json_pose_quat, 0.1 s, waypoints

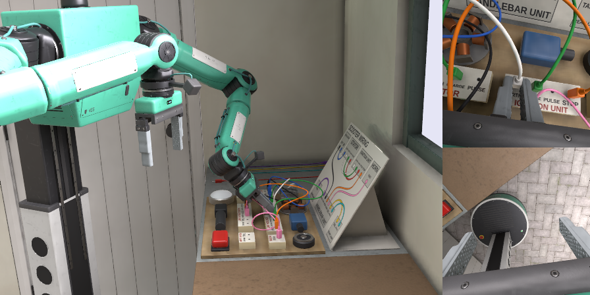R 456 -244 376, 0 0 -100, 1 -100 0, 110. L 495 267 53, 60 29 -75, 43 -90 0, 11. Base. Camera 1026 -1109 671, -43 86 -27, 90 43 -5
{"right": {"position": [0.456, -0.244, 0.376], "rotation": [0.000, 1.000, 0.005, -0.002], "gripper": 0.110}, "left": {"position": [0.495, 0.267, 0.053], "rotation": [0.080, -0.912, -0.206, -0.347], "gripper": 0.011}, "base": [0.000, 0.000, 0.000]}

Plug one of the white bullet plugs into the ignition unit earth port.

{"right": {"position": [0.456, -0.244, 0.375], "rotation": [0.000, 1.000, 0.000, 0.000]}, "left": {"position": [0.496, 0.268, 0.042], "rotation": [0.080, -0.912, -0.206, -0.346], "gripper": 0.000}}
